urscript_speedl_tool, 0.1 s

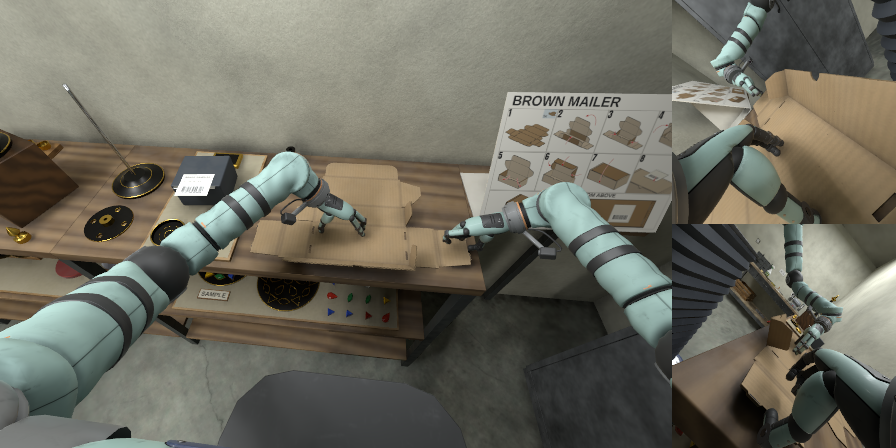R 269 558 350, -29 96 3, -95 -29 8, 28, tips 15 10 91, 13 66 91, 5 37 62. L 8 565 398, 4 100 1, -100 3 9, 81, tips 14 9 103, 18 -90 104, 4 -82 105. Base. Head 6 50. Camera 579, -1 80 60, 100 1 0

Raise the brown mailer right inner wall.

speedl(in_tool([0.003, 0.110, -0.095, 0.50, 0.04, -0.02]), a=5) # right
rq_move(180) # right
set_thumb([0.000, 0.000, 0.000]) # right
set_index([0.000, 0.000, 0.000]) # right
set_middle([0.000, 0.000, 0.000]) # right
speedl(in_tool([0.005, 0.002, -0.003, 0.00, 0.00, 0.00]), a=5) # left
rq_move(4) # left
set_thumb([0.000, 0.000, 0.000]) # left
set_index([0.000, 0.000, 0.000]) # left
set_middle([0.000, -0.017, -0.004]) # left
set_base([0.000, 0.000, 0.00])
set_head([0.00, 0.00])
